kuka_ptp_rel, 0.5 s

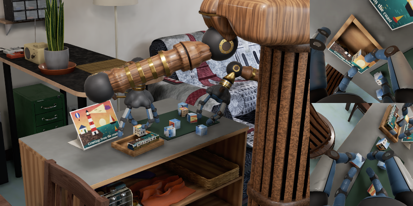R joints 61 46 -101 121 71 -72 52, 486 16 79, -7 64 -77, 99 11 -1, 50, tips 0 -35 178, 35 0 179, 0 35 179, -35 0 179. L joints 77 73 -104 125 68 -89 -112, 511 355 89, 0 0 -100, 95 31 0, 33, tips 0 25 163, 116 0 177, 0 -27 163, -116 0 177. Torso joints 424. Base. Camera -1192 1175 857, 84 -44 -33, -47 -88 0

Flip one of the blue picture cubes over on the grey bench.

R: PTP_REL {A1 1.52, A2 -1.13, A3 -3.88, A4 -2.83, A5 -2.23, A6 3.03, A7 -2.62}
R: GRIP(36.7)
R: SET_thumb({thumb_x 0.0, thumb_y 5.4, thumb_z -0.9})
R: SET_index({index_x -8.5, index_y -0.1, index_z -1.8})
R: SET_middle({middle_x 0.0, middle_y -8.2, middle_z -1.7})
R: SET_ring({ring_x 8.9, ring_y 0.0, ring_z -1.1})
L: PTP_REL {A1 0.07, A2 -1.65, A3 -2.76, A4 -1.47, A5 -2.85, A6 1.69, A7 -0.44}
L: GRIP(18.1)
